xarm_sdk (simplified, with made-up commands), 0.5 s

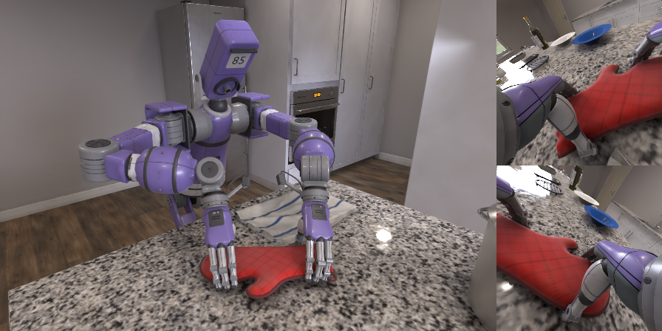R 567 -282 20, 11 10 -99, 82 -57 3, 96, tips 15 -16 120, 21 111 121, 4 108 124, -13 110 120. L 666 -142 24, -6 -16 -98, -84 54 -4, 96, tips 15 16 120, 21 -105 124, 4 -104 126, -12 -109 120. Camera 1047 -598 476, -74 57 -34, 62 79 -2
right.set_servo_cartesian([567.4, -281.7, 19.6, 178.1, -8.1, 55.5])
right.set_gripper_position(850)
right.move_thumb(14.8, -16.0, 120.2)
right.move_index(20.7, 110.9, 121.4)
right.move_middle(4.1, 108.3, 124.2)
right.move_ring(-12.6, 109.9, 119.7)
left.set_servo_cartesian([665.8, -142.4, 23.7, -177.8, -9.8, -123.4])
left.set_gripper_position(850)
left.move_thumb(15.0, 15.7, 120.0)
left.move_index(21.1, -104.6, 124.0)
left.move_middle(3.9, -103.6, 125.6)
left.move_ring(-12.1, -108.6, 120.5)

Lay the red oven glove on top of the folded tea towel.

right.set_servo_cartesian([567.5, -281.7, 41.1, 178.2, -7.9, 55.5])
right.set_gripper_position(829)
right.move_thumb(14.6, -14.0, 120.6)
right.move_index(20.7, 108.1, 122.5)
right.move_middle(4.1, 105.6, 124.7)
right.move_ring(-12.6, 109.4, 119.7)
left.set_servo_cartesian([665.8, -142.3, 44.3, -177.8, -9.8, -123.3])
left.set_gripper_position(787)
left.move_thumb(14.9, 10.9, 123.3)
left.move_index(21.1, -100.4, 126.1)
left.move_middle(3.9, -100.4, 126.5)
left.move_ring(-12.2, -108.8, 120.4)
